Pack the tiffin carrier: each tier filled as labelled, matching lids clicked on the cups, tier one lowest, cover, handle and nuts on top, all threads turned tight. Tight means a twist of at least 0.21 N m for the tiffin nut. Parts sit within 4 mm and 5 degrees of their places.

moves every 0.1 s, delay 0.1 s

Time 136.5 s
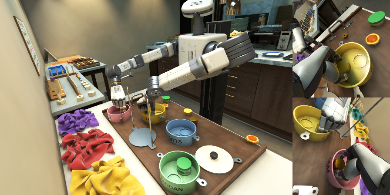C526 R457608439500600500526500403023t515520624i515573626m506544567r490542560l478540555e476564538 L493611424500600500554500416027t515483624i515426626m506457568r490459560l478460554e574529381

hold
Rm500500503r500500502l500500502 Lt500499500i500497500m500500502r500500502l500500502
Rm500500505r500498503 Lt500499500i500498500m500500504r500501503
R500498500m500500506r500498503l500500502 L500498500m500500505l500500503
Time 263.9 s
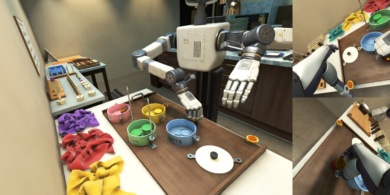C526 R546609401500600500555500416024t515520624i515574625m506544574r490540566l479539559e485550487 L575570373500600500571500571096t515529613i521377613m504377614r488376610l471382591e674533402

Rm500500497r500500497l500500497
R500494500t501506499m500500497
R499484501i501495499m500500497r500500497
R494470502m500500497r500500497l500501498e492481504
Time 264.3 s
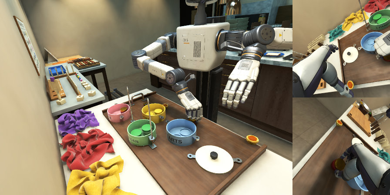C526 R546609401500600500555500416023t515520624i515571625m506544571r490540563l479539557e485550487 L575570373500600500571500571096t515529613i521377613m504377614r488376610l471382591e674533402

R485458505t500506499m500500497e488475507
R474456509500501500500e481476517
R461464514500502499500r500501499l500501499e477483524
R452478517500502499500e475491530
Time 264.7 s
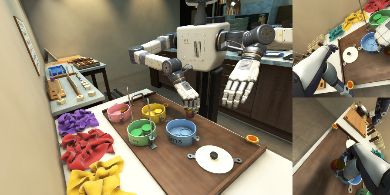C526 R541595403500600500554500416023t515520624i515571625m506544568r490540561l478540555e481541490 L575570373500600500571500571096t515529613i521377613m504377614r488376610l471382591e674533402

R447489518500502500500e476497532
R445496519500502500500e477499534
R445499519501502500500
R445500519501502500500
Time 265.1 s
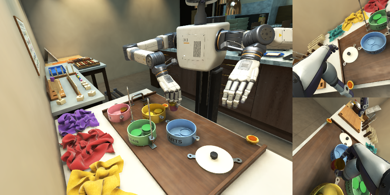C526 R521589409500600500552500414022t515520624i515571625m506544568r490541560l478541554e471539503 L575570373500600500571500571096t515529613i521377613m504377614r488376610l471382591e674533402

R446500519500502500500
R445501519500502500500
R445500519500502500500
R445500519501502500500e491501526
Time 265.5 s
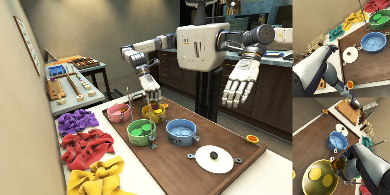C526 R500589416500600499549499413022t515520624i515571625m506544568r490541560l478541554e464541515 L575570373500600500571500571096t515529613i521377613m504377614r488376610l471382591e674534402

R445500519500502500500e492499525
R444500519500502500500
R446500519500502500500
R446500519501502500500
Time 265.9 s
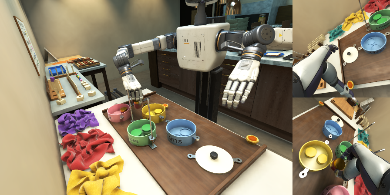C526 R478589423500600500547499412022t515520624i515571625m506544568r490541560l478541554e461542525 L575570373500600500571500571096t515529613i521377613m504377614r488376610l471382591e674534402

R445500519500502500500
R446502519500502501500
R447505518500503501500e499500506
R456509515
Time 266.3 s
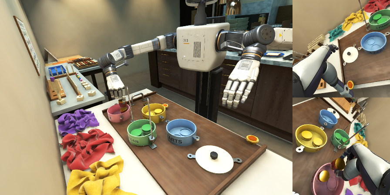C526 R456589430501600500545499410022t515520624i515571625m506544568r490541560l478541554e460544530 L575570373500600500571500571096t515529613i521377613m504377614r488376610l471382591e674534402

R471516510
R486516505
hold
hold
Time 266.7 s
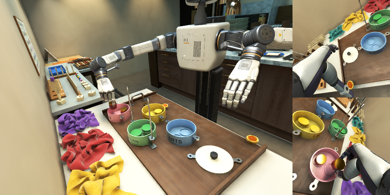C526 R443594434500600500543500410022t515520624i515571625m506544568r490541560l478541554e460546530 L575570373500600500571500571096t515529613i521377613m504377614r488376610l471382591e674533402

hold
R500500500
R500502500 L498501501t500501499m500499499r500499499l500497497
R500511500 L492503506500501500500
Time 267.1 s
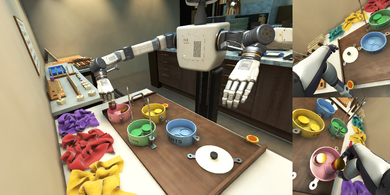C526 R443595434500600500543500410022t515520624i515571625m506544568r490541560l478541554e460546530 L575570373500600500571500571096t515529613i521377613m504377614r488376610l471382591e674533402

R500521499 L483506513500502500500
R500528500 L471510522500504500500l500499499
R500529500 L461514529500505500500
R500523500 L457516533500505500500
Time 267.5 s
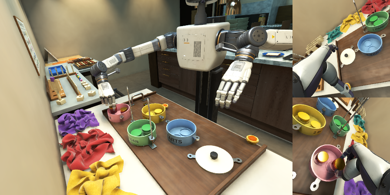C526 R443601434500600500543500410022t515520624i515571625m506544568r490541560l478541554e461549529 L569572377500600500572500569096t515530612i521377613m504376613r488376609l471379589e670533399

R500516500 L457516534500505500500
R500507500 L457515533500505500500
L456516534500505500500e446505479
Re499497499 L456516534500505500500e445504482
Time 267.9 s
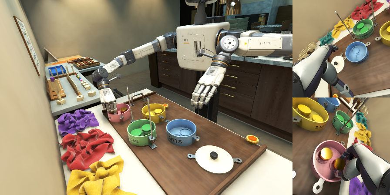C526 R443608434500600500543500410022t515520624i515571625m506544568r490541560l478541554e461553529 L552578389500600500577500564096t515530612i521377613m504376613r488375609l471379589e653535389

L456516533500505500500e445505486
L457515533500505500500e444507490
L457516533500505500500e443509494
L456515534500505500500e441508498
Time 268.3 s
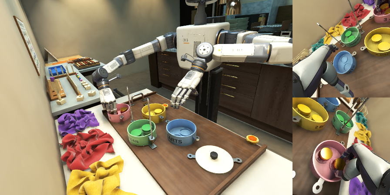C526 R443608434500600500543500410022t515520624i515571625m506544568r490541560l478541554e461552529 L535585402500600500581500559096t515530612i521377613m504376613r488375609l471379589e631537382

L456515534500505501500
L456516534500506501500
L457516534500506500500
L458517532500506500500
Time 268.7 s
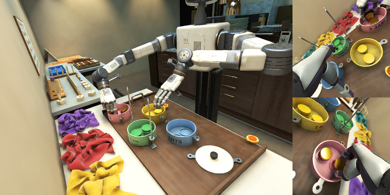C526 R443608434500600500543500410022t515520624i515571625m506544568r490541560l478541554e461552529 L517591415500600500585500553096t515530612i521377613m504376613r488375609l471379589e609541382

L460518531500505500500e455510513
L470519523500503501500
R500500500 L482518515
L492512506
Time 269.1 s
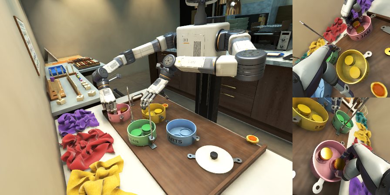C526 R443608434500600500543500410022t515520624i515571625m506544568r490541560l478541554e461552529 L502598426501600500588500547096t515530612i521377613m504376613r488375609l471379589e590545387

hold
hold
hold
hold
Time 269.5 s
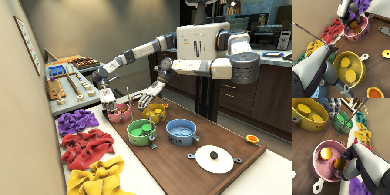C526 R443608434500600500543500410022t515520624i515571625m506544568r490541560l478541554e461552529 L500601427500600500588500547096t515530612i521377613m504376613r488375609l471379589e588547388

hold
L501508500500501500500
L501515500
L501520500
L500518500
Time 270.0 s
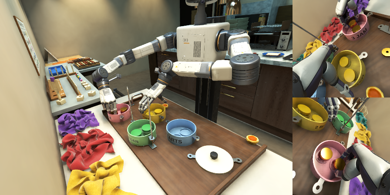C526 R443608434500600500543500410022t515520624i515571625m506544568r490541560l478541554e461552529 L500604427500600500589500546096t515530612i521377613m504376613r488375609l471379589e588548388

L499511500
hold
L500500500
hold
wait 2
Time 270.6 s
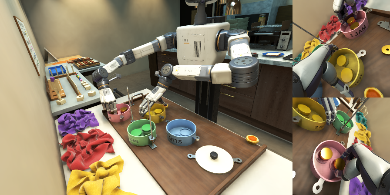C526 R443608434500600500543500410022t515520624i515571625m506544568r490541560l478541554e461552529 L500608427500600500589500546096t515530612i521377613m504376613r488375609l471379589e589551389

Lt500497503i500506505m500505505r500505504l501506506
Lt500490507i500512509m500511509r500511508l501511510
Lt500489507i500513509m500512509r500511508l501511510
Lt500491505i500510507m500513508r500511507l500511509
Lt500499500i500508503m500501500r500507505l500506504
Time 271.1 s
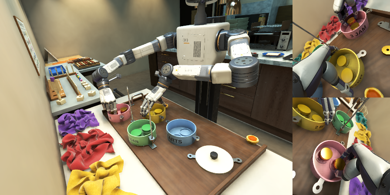C526 R443608434500600500543500410022t515520624i515571625m506544568r490541560l478541554e461552529 L500608427499600500589501546096t515526616i521382619m504384621r488386617l472390598e589551389

Lt500496501i499511504m500502499l500503502
Lt500488504i499513504m500502498r500502501
Lt500489504i499510503m500503500
Lt499492503i500511504m500504501r500504501
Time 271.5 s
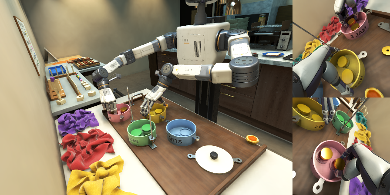C526 R443608434500600500543500410022t515520624i515571625m506544568r490541560l478541554e461552529 L500607427499600499589501546096t516524617i521384620m504386621r487390620l472394601e589551388

Lt498492503i499512504m500505501
Lt498491503i499512504
Lt498489504i499513504
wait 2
L500500500
L500493500t498488504i500512504m501505501r501504501
L500483500e498487498
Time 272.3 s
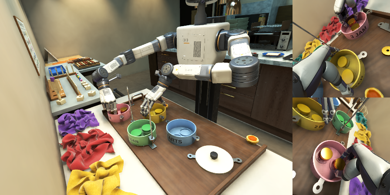C526 R443608434500600500543500410022t515520624i515571625m506544568r490541560l478541554e461552529 L500607427499600499589501546096t516524617i521385620m504387621r487391620l472394601e589551388

L500471500t497488504i499510503e497481498
L500458500t500488504i499512504m500508503r500502501l500502501e498475497
L499446498501500499500t501487503i500509502m500508504r500504501l500505503e499471497
L499440496t502488503i500508502l500505503e500467497
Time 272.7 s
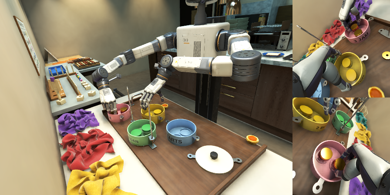C526 R443608434500600500543500410022t515520624i515571625m506544568r490541560l478541554e461552529 L499594427500600500589500546096t514511621i521402626m504393623r488394621l472395602e588545388

L499450496t501500502i500502498m500503502r500511500l501506503
L499472498t500501501i500499497m500506500r500511500l501507503
L499491499t500501500m500506500l501507503
Lt500494500l500501501
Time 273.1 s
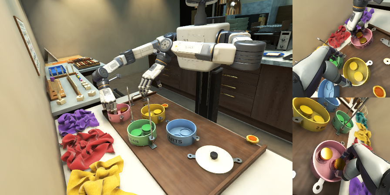C526 R443608434500600500543500410022t515520624i515571625m506544568r490541560l478541554e461552529 L499578426500600501589500546087t515507624i521408626m504400625r488406622l473403606e588535387

L500500500t500494500m500505500l500502501
Lt500494500m500505500
L500501500t500498500i500502500m500501500
L500507500t500506500i500495499m500492499r500493498l499494498
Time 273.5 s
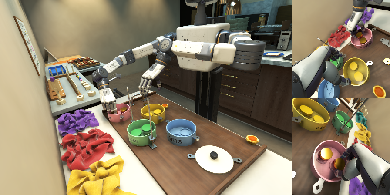C526 R443608434500600500543500410022t515520624i515571625m506544568r490541560l478541554e461552529 L499578426500600500589500546077t515499624i521408625m504407625r488407622l473406607e588535387

L500515500500501500500t499520496i500480494m500479494r500483496l499483491
L499526500500502500500t498528489i500470488m500473490r500470489l499475483
L499535500500502500500t501524488i500474488m500480491
L499540500500502500500t500514491m500487493r500484492
